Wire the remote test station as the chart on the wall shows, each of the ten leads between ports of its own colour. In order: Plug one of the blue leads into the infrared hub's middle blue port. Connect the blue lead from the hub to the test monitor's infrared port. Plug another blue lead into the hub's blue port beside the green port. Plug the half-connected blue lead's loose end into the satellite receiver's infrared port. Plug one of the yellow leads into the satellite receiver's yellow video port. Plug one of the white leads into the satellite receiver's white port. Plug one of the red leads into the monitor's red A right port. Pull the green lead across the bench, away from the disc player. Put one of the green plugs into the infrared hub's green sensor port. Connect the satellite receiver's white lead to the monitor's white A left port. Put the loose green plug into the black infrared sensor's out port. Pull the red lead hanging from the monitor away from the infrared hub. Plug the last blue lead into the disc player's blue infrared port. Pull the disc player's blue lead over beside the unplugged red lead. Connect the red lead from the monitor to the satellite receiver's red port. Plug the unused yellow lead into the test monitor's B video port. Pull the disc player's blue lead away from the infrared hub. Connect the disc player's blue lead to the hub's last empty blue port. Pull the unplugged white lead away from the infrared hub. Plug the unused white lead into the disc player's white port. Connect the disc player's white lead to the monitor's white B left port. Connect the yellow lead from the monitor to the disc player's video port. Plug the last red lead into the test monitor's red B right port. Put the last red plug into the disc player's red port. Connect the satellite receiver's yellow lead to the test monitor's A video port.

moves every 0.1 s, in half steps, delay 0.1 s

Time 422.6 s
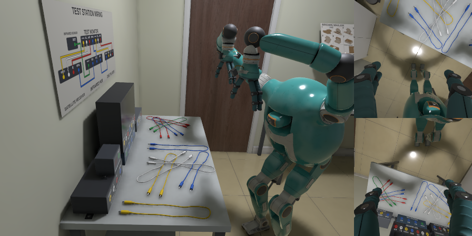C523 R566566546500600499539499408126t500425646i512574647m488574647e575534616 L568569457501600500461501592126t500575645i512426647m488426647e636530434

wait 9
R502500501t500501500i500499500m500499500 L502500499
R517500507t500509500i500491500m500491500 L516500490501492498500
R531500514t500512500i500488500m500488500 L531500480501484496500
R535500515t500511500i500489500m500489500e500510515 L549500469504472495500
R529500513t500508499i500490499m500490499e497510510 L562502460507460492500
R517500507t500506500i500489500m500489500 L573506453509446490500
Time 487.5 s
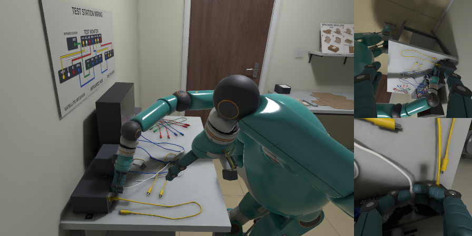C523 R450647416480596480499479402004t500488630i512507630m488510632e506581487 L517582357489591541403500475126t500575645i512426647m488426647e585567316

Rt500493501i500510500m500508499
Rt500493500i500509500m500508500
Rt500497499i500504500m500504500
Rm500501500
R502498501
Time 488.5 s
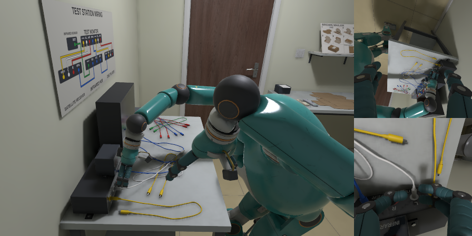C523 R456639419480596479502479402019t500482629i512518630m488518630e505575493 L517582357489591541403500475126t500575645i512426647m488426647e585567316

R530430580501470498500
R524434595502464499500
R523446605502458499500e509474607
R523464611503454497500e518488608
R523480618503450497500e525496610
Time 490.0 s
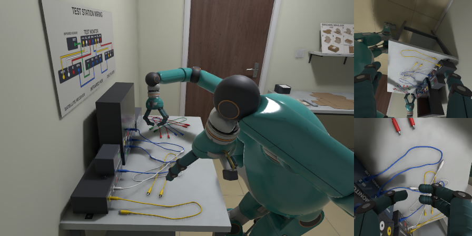C523 R478622509510597477597485479019t500482629i512518630m488518630e528568568 L517582357489591541403500475126t500575645i512426647m488426647e585567316

R520558594502460501500
R517568580500464500500
R514568565500472500500
R510560551501480502500e521512515
R506550535501488502500e512506510
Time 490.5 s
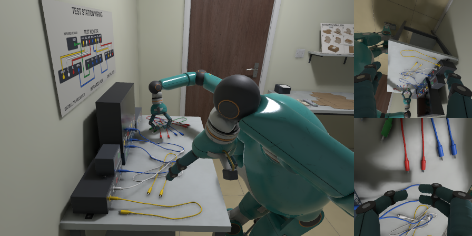C523 R483639532516597482598486511019t500482629i512518630m488518630e538574578 L517582357489591541403500475126t500575645i512426647m488426647e585567316

R504540520500494500500
R502522509
R501508502
hold
hold
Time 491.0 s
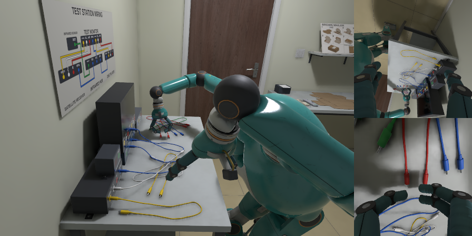C523 R484646536517597483598486516019t500482629i512518630m488518630e540576579 L517582357489591541403500475126t500575645i512426647m488426647e585567316

R492510512500504500500
R487520523498508499500
R487532523496508499500
R490540518496506501500
R495538511
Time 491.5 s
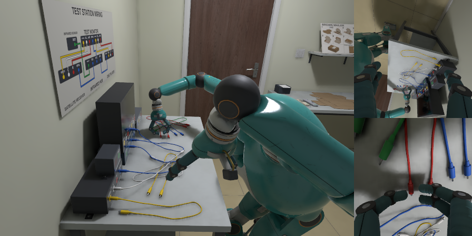C523 R481653540516597480598486511019t500482629i512518630m488518630e539579579 L517582357489591541403500475126t500575645i512426647m488426647e585567316

R497526503
R500512500
R502510499t500498502
hold
R502508501501500498500t500497503i500499501
hold
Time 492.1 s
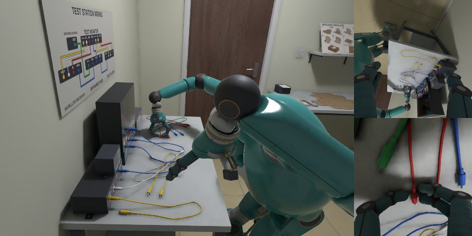C523 R481655541515597480599487510017t500483627i512518630m488518630e539580579 L517582357489591541403500475126t500575645i512426647m488426647e585567316

Rt500501503i500496501m500496501
Rt500502502i500495500
Rt500503502i500495500m500495500
R504510499i500495500m500494499
Rt500502501i500495500
Rt500502501m500495500
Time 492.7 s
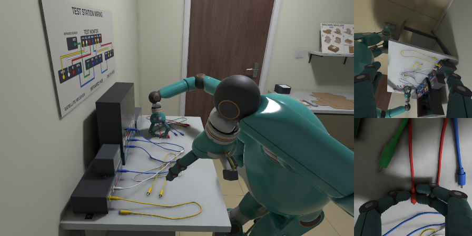C523 R480655541515597480599487510008t500487628i512513630m488512631e539580579 L517582357489591541403500475126t500575645i512426647m488426647e585567316

Rt500497501i500496501m500501500
Ri500499501m500501500
Rt500501499i500499499m500497498
hold
R502506501t500502500i500500501m500497499
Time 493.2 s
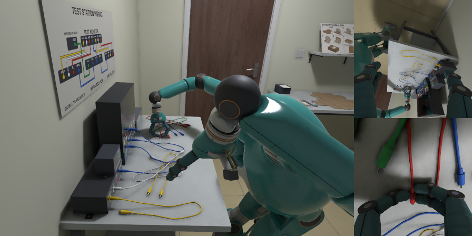C523 R481656541515597480599487510007t500486627i512510629m488510630e539580579 L517582357489591541403500475126t500575645i512426647m488426647e585567316

R502496501
R502484501
R500472500t500503499i500498499m500497499
R500466500t500504499i500497498
R500476500i500496498m500496498
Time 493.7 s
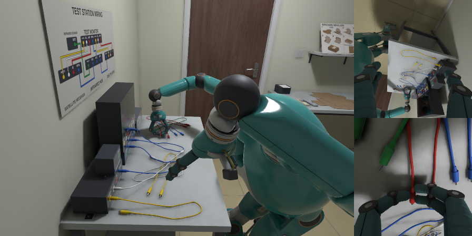C523 R481651541516597480599486510006t500487628i512510630m488510630e540579579 L517582357489591541403500475126t500575645i512426647m488426647e585567316

Rt500505498m500495498
Rt500506497i500496498m500494497
Ri500496498
R501498498500502500500t500507497i500495498m500493497
R503480490500508500500t500507496
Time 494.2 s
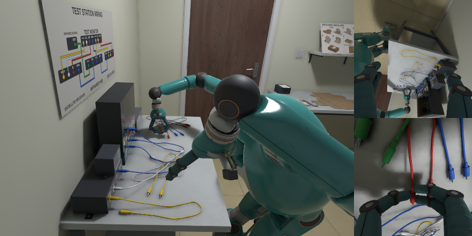C523 R481649541516597480599486510005t500487629i512509630m488510631e540578580 L517582357489591541403500475126t500575645i512426647m488426647e585567316

R504460480499516502500i500494497m500492496
R508450461501526504500t500509495m500491496e515470505 Le500502500
R512446439502538507500
R519446416502554509500
R523450403503566511500
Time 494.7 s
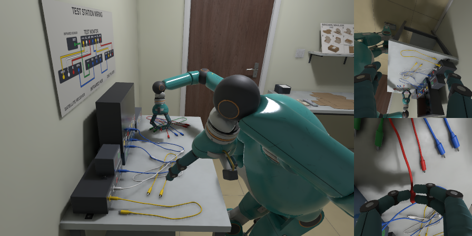C523 R483637530506597478598491484004t500488629i512508630m488510631e543572581 L517582357489591541403500475126t500575645i512426647m488426647e585567316

R524460401505568512500
R520466406505568510500t500510494i500493497m500490495
R518466407506568508500e456476466
R515464408506568508500t500511493i500492496m500489494e440472449
R498468416508570509500t500513492i500491495m500487493e425482431
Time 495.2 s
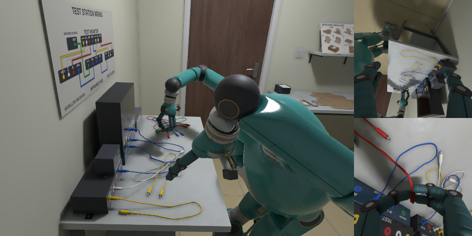C523 R488626503483598486570502428004t500487630i512508630m488510631e538567576 L517581357489591541403500475126t500575645i512426647m488426647e585567316

R452488437511570505500e417492421
R412506461509566505500t500514491i500491495e422498412
R400516478509558505500t500512492i500492495m500488493
R409518491508546502500t500514491i500491495m500487493
R421514497504532501500
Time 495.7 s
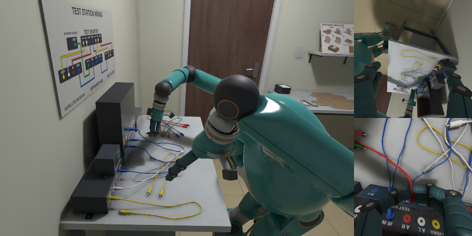C523 R471626490477597508517512402004t500487630i512507630m488510632e518565555 L517582357489591541403500475126t500575645i512426647m488426647e585567316

R435512499504520501500
R450508500
R466502500499502502500
R485500502t500510493i500493496m500490494
hold
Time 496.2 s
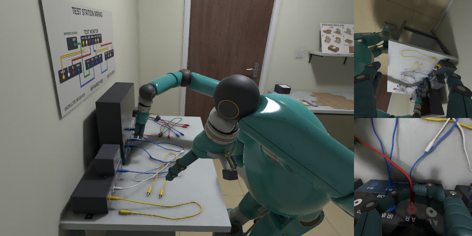C523 R457628490478597512505514401003t500488630i512507630m488510632e512568545 L517582357489591541403500475126t500575645i512426647m488426647e585567316

hold
hold
hold
hold
hold
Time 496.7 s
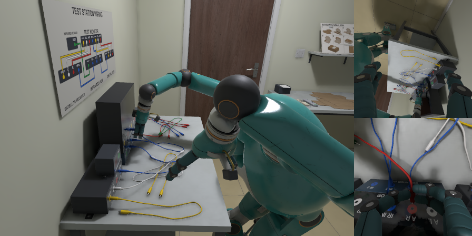C523 R457628490477597512505514401004t500487630i512507630m488510632e512568545 L517582357489591541403500475126t500575645i512426647m488426647e585567316

hold
hold
R491500502502502501500t500512493m500489494
R485500502501504502500t500512492i500492495m500488493
R484500499499504502500t500513492
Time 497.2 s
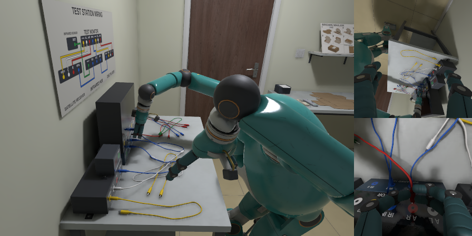C523 R455628491477596513504514401004t500488630i512507630m488510632e512568545 L517582357489591541403500475126t500575645i512426647m488426647e585567316

R484500499
R487500500
R489500501
R492500500
R489500501t500513491i500491495m500487493
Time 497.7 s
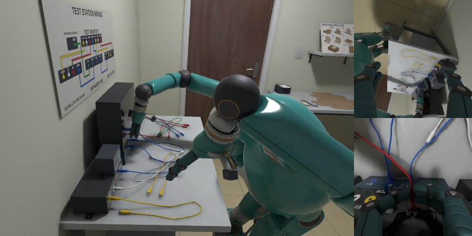C523 R452628491477596513502514401003t500488630i512507630m488510632e511569543 L517582357489591541403500475126t500575645i512426647m488426647e585567316

R487500500t500515490i500490494m500486492
R485500500t500516489i500489493m500485491
R481498501t500517488i500488493m500484491
R479498502
R479498502
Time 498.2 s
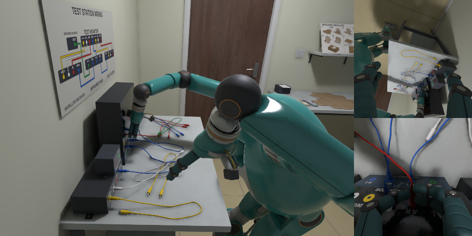C523 R450628491477596513502514401003t500488630i512507630m488510632e510569541 L517581357489591541403499475126t500575645i512426647m488426647e585567316

hold
R491500502
R499500502e501494502
R502500501e503490503
hold
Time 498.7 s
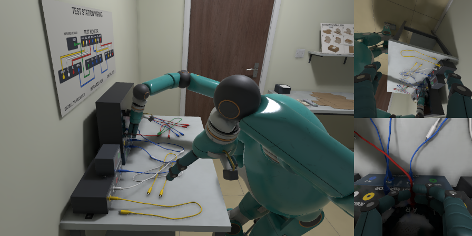C523 R450628491477596513502514401003t500488631i512507630m488510632e510569541 L517582357489591541403500475126t500575645i512426647m488426647e585567316

Rt500516489i500489493m500485491
Rt500513491i500491495m500487493
hold
hold
hold
